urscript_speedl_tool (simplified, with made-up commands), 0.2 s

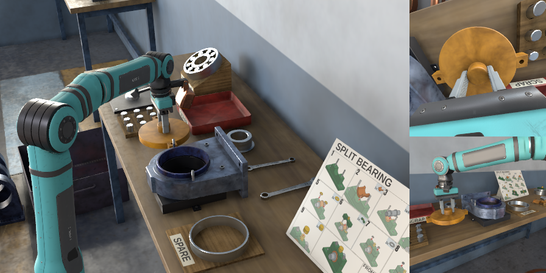R -185 963 1738, 0 100 0, -33 0 95, 43. Camera 1054, -2 50 86, 100 5 0

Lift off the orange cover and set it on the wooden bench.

speedl(in_tool([0.001, 0.002, 0.105, 0.00, 0.00, 0.00]), a=5)
rq_move(178)
